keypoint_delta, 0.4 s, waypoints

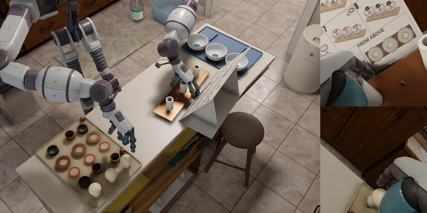R -172 1159 748, -15 98 -16, 75 1 -66, 85, tips 21 -14 152, 22 129 153, 8 54 93. L 125 1239 1122, -1 100 0, -85 -1 53, 119, tips 22 13 152, 34 -130 153, 9 -130 155. Camera 1267, 0 78 63, 100 0 0

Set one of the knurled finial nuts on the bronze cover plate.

R499512501517501484482501515t500515501i500478502m500500500 L502433513500499499501499501t500500500i499501500m500500500
